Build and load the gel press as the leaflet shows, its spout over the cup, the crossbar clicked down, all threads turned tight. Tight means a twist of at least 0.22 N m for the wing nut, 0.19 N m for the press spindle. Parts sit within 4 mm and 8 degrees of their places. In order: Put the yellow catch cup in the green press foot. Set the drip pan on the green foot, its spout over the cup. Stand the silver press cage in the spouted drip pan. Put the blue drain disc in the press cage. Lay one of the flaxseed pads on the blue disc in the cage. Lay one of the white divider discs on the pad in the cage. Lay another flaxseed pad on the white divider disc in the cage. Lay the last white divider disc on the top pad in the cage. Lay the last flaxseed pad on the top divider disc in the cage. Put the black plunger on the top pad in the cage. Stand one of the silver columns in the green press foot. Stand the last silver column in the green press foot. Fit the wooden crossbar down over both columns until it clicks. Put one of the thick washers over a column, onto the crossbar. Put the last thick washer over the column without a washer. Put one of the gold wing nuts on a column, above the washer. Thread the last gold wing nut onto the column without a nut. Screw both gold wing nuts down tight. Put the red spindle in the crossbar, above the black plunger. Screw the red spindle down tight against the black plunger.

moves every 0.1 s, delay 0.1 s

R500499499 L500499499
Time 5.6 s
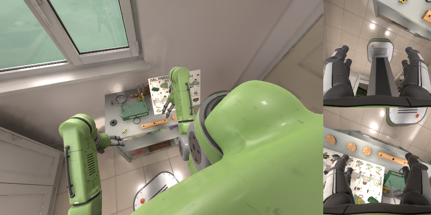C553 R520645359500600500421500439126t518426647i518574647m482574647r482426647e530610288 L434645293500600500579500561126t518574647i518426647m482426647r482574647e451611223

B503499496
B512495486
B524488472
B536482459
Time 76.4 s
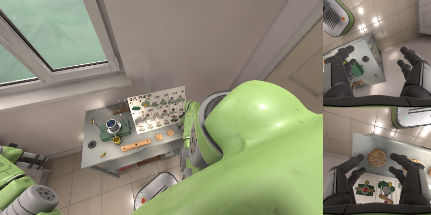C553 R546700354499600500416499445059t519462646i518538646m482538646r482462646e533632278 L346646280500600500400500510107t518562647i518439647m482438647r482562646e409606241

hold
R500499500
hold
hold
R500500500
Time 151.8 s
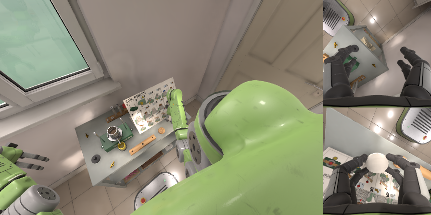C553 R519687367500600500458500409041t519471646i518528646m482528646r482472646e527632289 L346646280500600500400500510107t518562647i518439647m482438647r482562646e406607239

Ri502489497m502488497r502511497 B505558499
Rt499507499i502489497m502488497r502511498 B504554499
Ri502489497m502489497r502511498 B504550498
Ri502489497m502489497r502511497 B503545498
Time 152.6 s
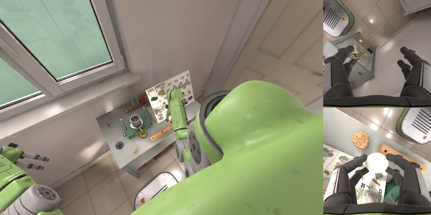C553 R520687367500600500458500409041t518471646i518528646m482528646r482471646e530632290 L346646280500600500400500510107t518562647i518439647m482438647r482562646e408607241

Ri502490497m502489497r502511497 B502515500
Ri502489497m502489497r502511497 B501509500
Ri502489497m502489497r502511497
Ri502490497m502489497r502511497
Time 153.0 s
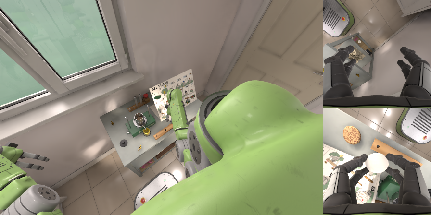C553 R520687367500600500458500409041t518471646i518528646m482528646r482471646e531632291 L346646280500600500400500510107t518562647i518439647m482438647r482562646e409607241

Ri502490497m502489497r502511497
Ri502490497m502489497r502511497
Ri502490498m502489498r502511498
Ri502490498m502489498r502511498
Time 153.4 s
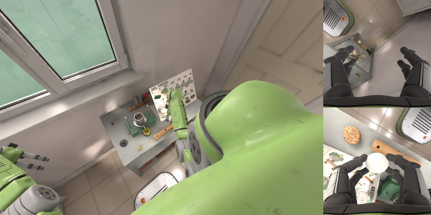C553 R519687366500600500458500409041t518471646i518528646m482528646r482471646e529632290 L346646280500600500400500510107t518562647i518439647m482438647r482562646e408607241

Ri502490498m502489498r502511498
Ri502490498m502489497r502511498
Ri502489498m502489497r502511497
Ri502489498m502489497r502511497
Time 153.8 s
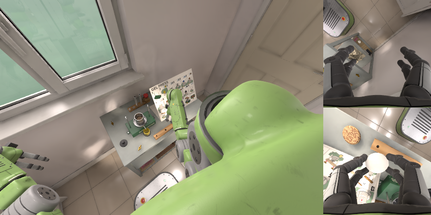C553 R519687367500600500458500409041t518471646i518528646m482528646r482472646e530632290 L346646280500600500400500510107t518562647i518439647m482438647r482562646e409607241

R500499499i502490497m502489497r502511497
R492495496i502490497m502489497r502511497
R482490493i502489497m502489497r502511497
R469484488500499500500i502490498m502489497r502511497
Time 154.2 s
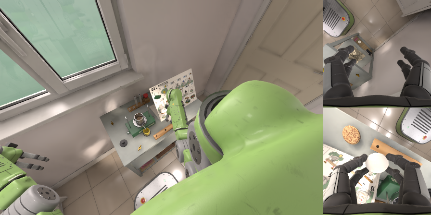C553 R517686366500600500458500409041t518471646i518528646m482528646r482472646e529632290 L346646280500600500400500510107t518562647i518439647m482438647r482562646e408607241

R459480485i502490498m502489497r502511497
R453476485i502490498m502489497r502511497
R451476485i502489497m502489497r502510497
R451476486499499501500i502489497m502489497r502510497
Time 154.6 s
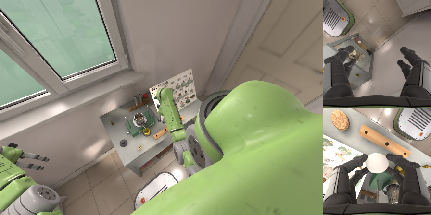C553 R500678360501600501459501409041t518471646i518528646m482528646r482472646e526630289 L346646280500600500400500510107t518562647i518439647m482438647r482562646e409607241

R450477488i502489498m502489498r502510498
R449481491500499501500i502490498m502489498r502511498
R448487494500499501500i502490498m502489498r502511498
R448495501i502490498m502489497r502511498
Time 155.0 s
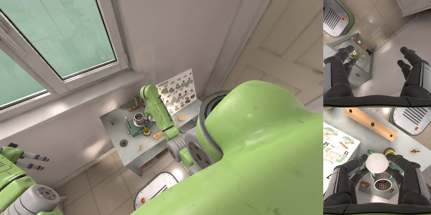C553 R476669356501600500460501408041t518471646i518528646m482528646r482471646e518626294 L346646280500600500400500510107t518562647i518439647m482438647r482562646e409607241

R449501509499499501500i502490498m502489497r502511498
R461504517500499501500i502490497m502489497r502511497
R476504521500499501500i502490497m502489497r502511497
R490502516i502490497m502489497r502511497
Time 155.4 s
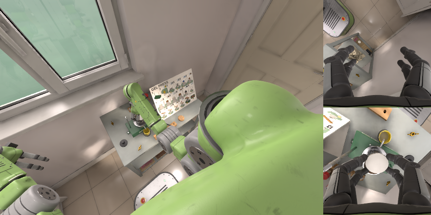C553 R460670361501600500461500408041t518471646i518528646m482528646r482472646e508624303 L346646280500600500400500510107t518562647i518439647m482438647r482562646e409607241

Ri502490498m502489497r502511497
Ri502490498m502489497r502511497
Ri502490498m502489497r502511497
Ri502490498m502489498r502510498
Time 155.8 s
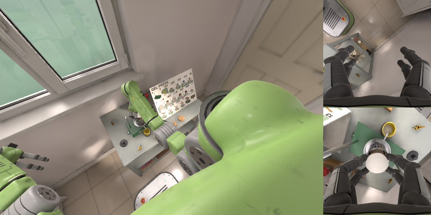C553 R459670363500600500461500408041t518471646i518528646m482528646r482472646e507624305 L346646280500600500400500510107t518562647i518439647m482438647r482562646e409607241

R501503499i502490498m502489498r502510498
R500506499i502490498m502489498r502510498
R501507499i502490498m502489497r502511498
R501505499i502490498m502489497r502511498
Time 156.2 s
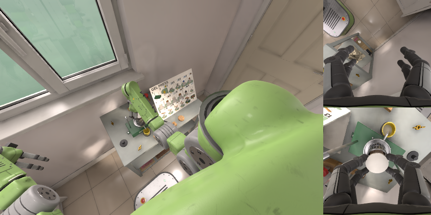C553 R459673363500600500461500408041t518471646i518528646m482528646r482472646e507625304 L346646280500600500400500510107t518562647i518439647m482438647r482562646e409607241

R502503499i502490498m502489497r502511497
Ri502490498m502489497r502511497
Ri502490498m502489497r502511497
Ri502489497m502489497r502510497
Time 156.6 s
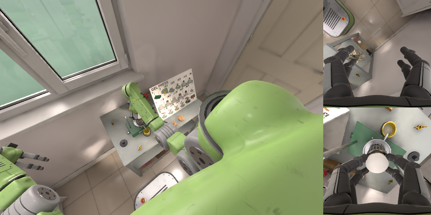C553 R459673363500600500461500408041t518471646i518528646m482528646r482472646e507625304 L346646280500600500400500510107t518562647i518439647m482438647r482562646e409607241

Ri502489497m502489497r502510497
Ri502489498m502489497r502510498
Rt500504499i501494499m501494499r501506499
R501499499t500501500i500499500m500499500r500501500
R501498499t500499500i500501500m500501500r500499500
Rt500498500i500502500m500501500r500499500
R501498500t500498500i500502500m500502500r500498500
Rt500498500i500503500m500502500r500498500
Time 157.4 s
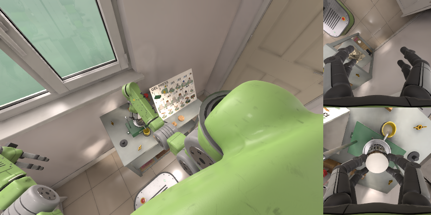C553 R459673363500600500461500408045t519469646i518530646m482530646r482470646e507625304 L346646280500600500400500510107t518562647i518439647m482438647r482562646e409607241

Rt500497500i500503500m500503500r500496500
Ri500503500m500503500
Rm500503500
R501495499t500496500i500505500m500505500r500495500
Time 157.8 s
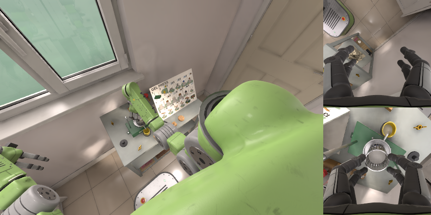C553 R459673363500600500461500408052t519466646i518534646m482533646r482466646e507625304 L346646280500600500400500510107t518562647i518439647m482438647r482562646e409607241

R502485498
R506476494501499500500
R515471487500497500500
R526472484500496500500
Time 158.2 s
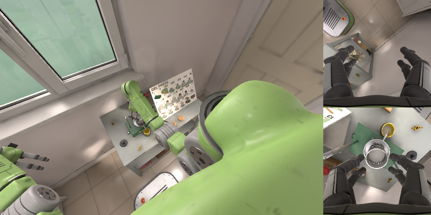C553 R461665360500600500463500407059t519463646i518537646m482537646r482462646e509622302 L346646280500600500400500510107t518562647i518439647m482438647r482562646e409607240

R540477488500495500500
R549486495499494500500
R553497501499494499500
R552509506499494499500
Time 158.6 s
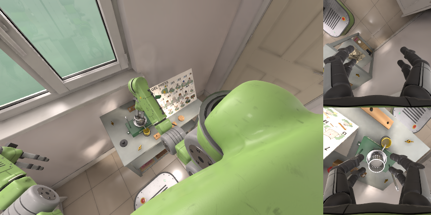C553 R476658358499600500469500405059t519463646i518538646m482537646r482462646e518620296 L346646280500600500400500510107t518562647i518439647m482438647r482562646e409607241

R549519509500494499500e518501490 Le499501501
R547526511500494499500
R545529511500495499500
R545530511500495500500
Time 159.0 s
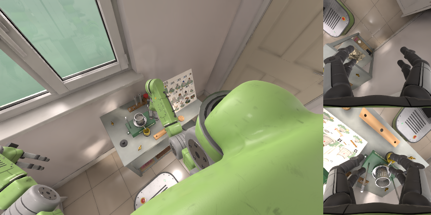C553 R496667362500600500478500403059t519463646i518538646m482537646r482462646e525623292 L346647280500600500400500510107t518562647i518439647m482438647r482562646e409608241

R544529513501495500500
R543529514501495500500
R543529514500495499500
R543529514500495499500
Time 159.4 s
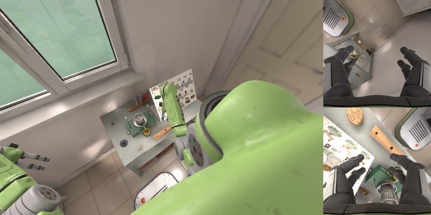C553 R515681368499600499486499401059t519463646i518538646m482537646r482462646e529627293 L346647280500600500400500510107t518562647i518439647m482438647r482562646e408608241

R542529515501495499500
R542529515501494500500
R542529516501494500500
R539526514501495499500
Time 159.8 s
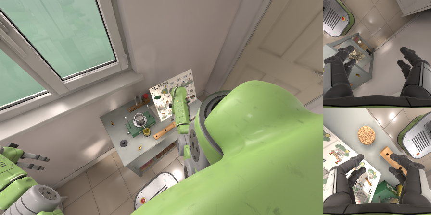C553 R530692374499600499493499400059t519463646i518538646m482537646r482462646e533630298 L346647280500600500400500510107t518562647i518439647m482438647r482562646e408608241

R531521512501497499500
R521514508501498499500
hold
hold
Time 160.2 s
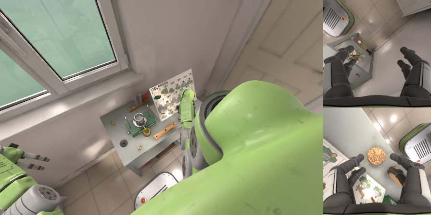C553 R542700378500600499497499400059t519463646i518538646m482537646r482462646e535630302 L346647280500600500400500510107t518562647i518439647m482438647r482562646e408608241

hold
R500499499
hold
hold
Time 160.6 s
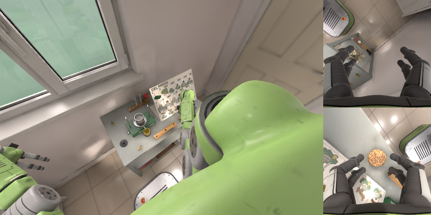C553 R542700378500600500497500400059t519463646i518538646m482537646r482462646e535630301 L346647280500600500400500510107t518562647i518439647m482438647r482562646e408608241

R500500500
hold
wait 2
R500503499
R500507499
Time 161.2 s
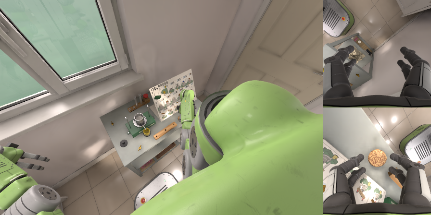C553 R542700378500600500497500400059t519463646i518538646m482537646r482462646e535630302 L346647280500600500400500510107t518562647i518439647m482438647r482562646e408608241

R500512498
R500514499
R500513499
R500509500
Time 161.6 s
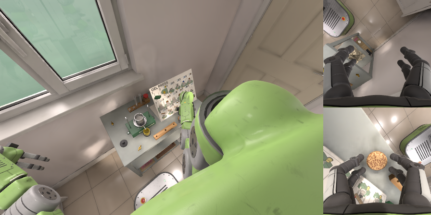C553 R541706378500600500497500400059t519463646i518538646m482537646r482462646e535632302 L346647280500600500400500510107t518562647i518439647m482438647r482562646e408608241

R500505499
hold
hold
hold
hold
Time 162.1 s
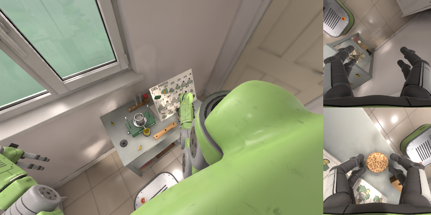C553 R541707378500600500497500400059t519463646i518538646m482537646r482462646e535632302 L346647280500600500400500510107t518562647i518439647m482438647r482562646e408608241

Rt500503500i500498500m500498500r500503500
R501500499t500508500i500492500m500492500r500508500
Rt500512500i500488500m500488500r500512500
R500501499t500511500i500488500m500488500r500512500
Rt500502500i500497500m500497500r500503500
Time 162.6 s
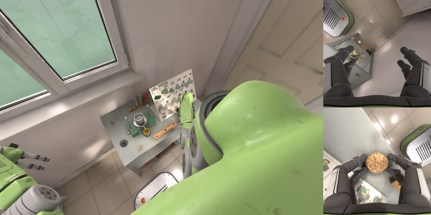C553 R541707378500600500497500400040t519472647i518529647m482529647r482472647e535632302 L346647280500600500400500510107t518562647i518439647m482438647r482562646e408608241

Rt500504499i500494499m500493499r500506499
Rt500508498i500489497m500488497r500511497
Ri500488497m500487497r500512497
R500498499t500508498
R500488499
R498476498
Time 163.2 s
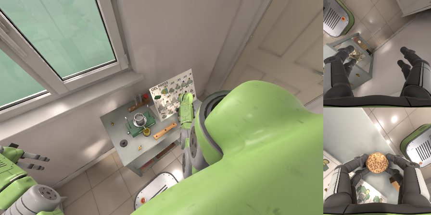C553 R541707378500600500497500400038t519473647i518527646m482528646r482472646e535632302 L346647280500600500400500510107t518562647i518439647m482438647r482562646e408608241

R489464495
R477458490
R465460485
R457466482
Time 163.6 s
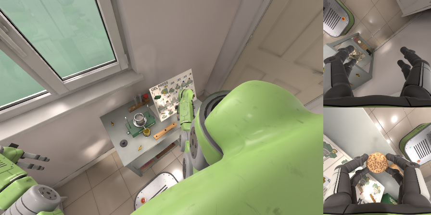C553 R535693375500600501497501400038t519473647i518527646m482528646r482472646e532629297 L346647280500600500400500510107t518562647i518439647m482438647r482562646e408608241

R453470481
R452471482
R452472482
R452472482
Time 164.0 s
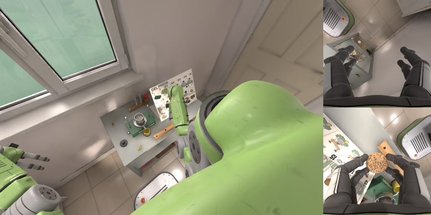C553 R516680368501600501497501400038t519473647i518527646m482528646r482472646e529627292 L346647280500600500400500510107t518562647i518439647m482438647r482562646e409608241

R452472483
R451472484
R450473485
R449476486
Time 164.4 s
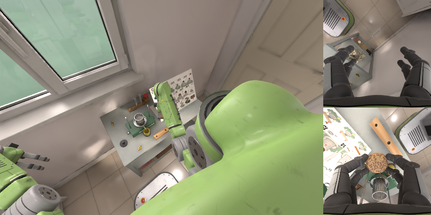C553 R496669362501600501497501400038t519473647i518527646m482528646r482472646e524623292 L346647280500600500400500510107t518562647i518439647m482438647r482562646e408608241

R448485489
R446495492
R446506498
R449513504
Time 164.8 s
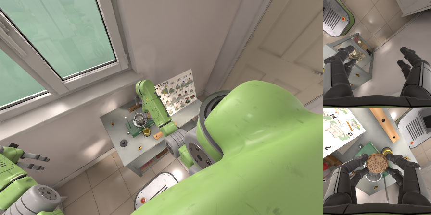C553 R471665358501600500497500400038t519473647i518527646m482528646r482472646e515622297 L346647280500600500400500510107t518562647i518439647m482438647r482562646e409608241

R460515511
R473513515
R488508512
R497503505
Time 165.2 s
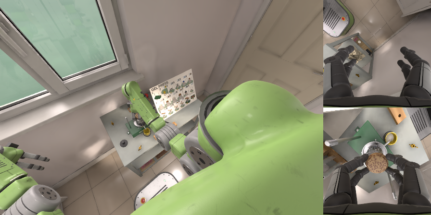C553 R459670362501600500497500400038t519473647i518527646m482528646r482472646e507622304 L346647280500600500400500510107t518562647i518439647m482438647r482562646e409608241

hold
hold
R502499499500500501500
hold
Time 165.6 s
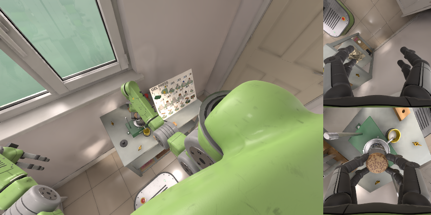C553 R459671363500600500497500400038t519473647i518527646m482528646r482472646e507622304 L346647280500600500400500510107t518562647i518439647m482438647r482562646e409608241

R501502500
R501506501
R501508501
R501507500
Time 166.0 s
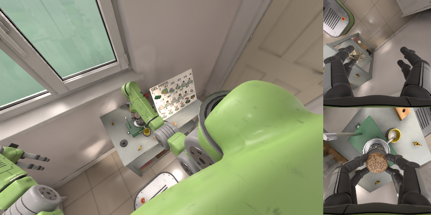C553 R459672363500600500497500400038t519473647i518527646m482528646r482472646e507623304 L346647280500600500400500510107t518562647i518439647m482438647r482562646e409608241

R501505499
hold
hold
R501499500t500506498i500492498m500491498r500508498
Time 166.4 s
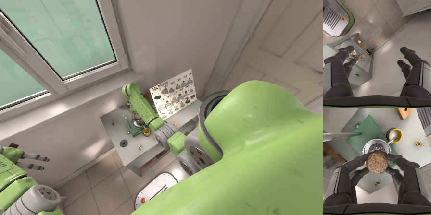C553 R459674363500600500497500400039t519473646i518528646m482528646r482472646e507624304 L346647280500600500400500510107t518562647i518439647m482438647r482562646e409608241

Rt500502499i500497499m500497499r500503499
R501498500t500499500i500501500m500501500r500499500
Rt500499500i500501500m500501500r500499500
R501498499t500498500i500502500m500502500r500498500
Rt500498500i500502500m500502500r500498500
Rt500494500i500506500m500506500r500494500
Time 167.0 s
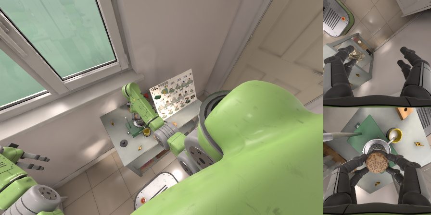C553 R459674363500600500497500400044t519470646i518530646m482530646r482470646e507623304 L346647280500600500400500510107t518562647i518439647m482438647r482562646e409608241

Ri500505500m500505500r500495500
hold
R501499499t499502500i500499500m500498500r500501500
R502491498t499505500i500495500m500495500r500505500
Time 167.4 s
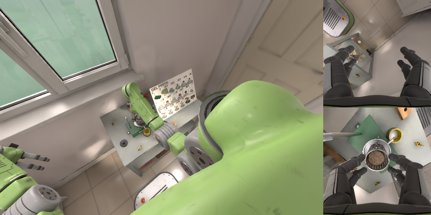C553 R459673363500600500497500400051t518467646i518534646m482534646r482466646e507623304 L346647280500600500400500510107t518562647i518439647m482438647r482562646e409608241

R502481495
R504478485500499500500t500505500i500496500m500495500r500504500
R506482472t500504500i500496500m500495500r500504500
R506496461500499500500t500501500i500498500m500498500r500502500
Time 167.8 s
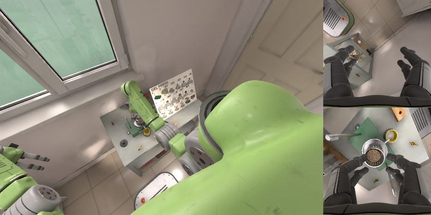C553 R460666357500600500498500400041t518472646i518529646m482528646r482471646e509622300 L346647280500600500400500510107t518562647i518439647m482438647r482562646e409608240

R503510455500499500500t500505499i500492499m500493499r500508499
R497522452t500501500i500498500m500499500r500502500
R490526453499499500500t500503499i500496499m500496499r500504499
R481527457499498500500t500499501i500502501m500501501r500499501
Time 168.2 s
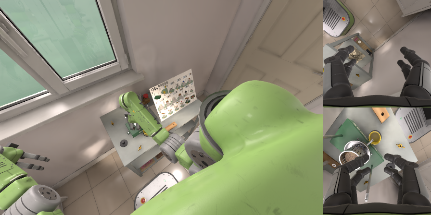C553 R457675336500600500499500400033t518475646i518524646m482524646r482476646e515628289 L346647280500600500400500510107t518562647i518439647m482438647r482562646e408608241

R472527463
R464527472
R459527479500499500500
R455527487
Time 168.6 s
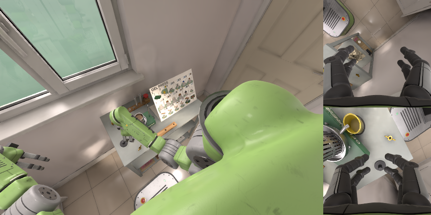C553 R442686325501600500501500400036t518474647i518526647m482526647r482474647e510632287 L346647280500600500400500510107t518562647i518439647m482438647r482562646e409608241

R453526493500499501500
R459522498
R468517501500499502500
R482509502
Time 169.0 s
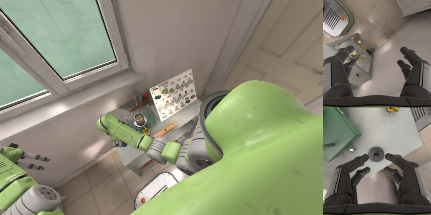C553 R428694324501600500502500400036t518474647i518526647m482526647r482474647e498630290 L346647280500600500400500510107t518562647i518439647m482438647r482562646e409608241

hold
hold
R502499500
hold
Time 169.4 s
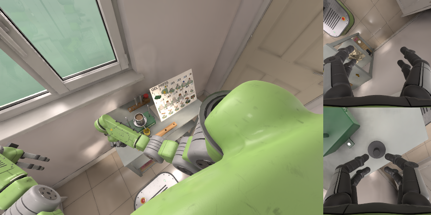C553 R426695325500600500503500400036t518474647i518526647m482526647r482474647e496630291 L346647280500600500400500510107t518562647i518439647m482438647r482562646e409608241

hold
R501504501
R501508501
R501512501
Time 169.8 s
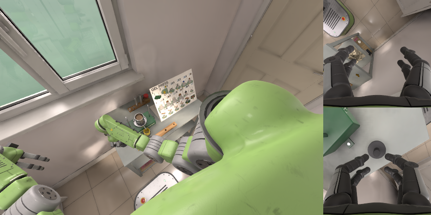C553 R426697325500600500503500400036t518474647i518526647m482526647r482474647e496630291 L346647280500600500400500510107t518562647i518439647m482438647r482562646e409608241

R501514500
R501513500500500500500
R501509500
R501505499
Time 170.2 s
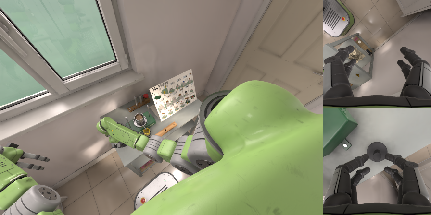C553 R426702325500600500502500400036t518474647i518526647m482526647r482474647e495631291 L346647280500600500400500510107t518562647i518439647m482438647r482562646e409608241

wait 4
R502499500
hold
R502499501
hold
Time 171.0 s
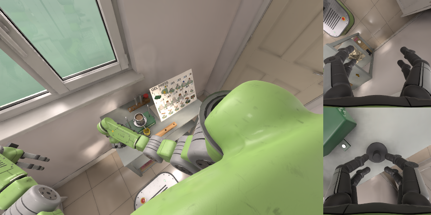C553 R426703325500600500503500400036t518474647i518526647m482526647r482474647e495631291 L346647280500600500400500510107t518562647i518439647m482438647r482562646e409608241

hold
hold
R501498499t500507500i500494500m500494500r500506500
Rt500512500i500488500m500488500r500512500
R501500499t500513500i500487500m500487500r500513500
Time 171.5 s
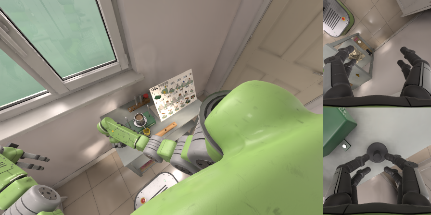C553 R426702325500600500503500400021t518482647i518519647m482519647r482481647e495631291 L346647280500600500400500510107t518562647i518439647m482438647r482562646e409608241

R501502499t500502499i500497499m500497499r500503499
Rt500506497i500491496m500492496r500508496
Rt500513494i500482492m500484493r500515493
Rt500518492i500476489m500477489r500522489
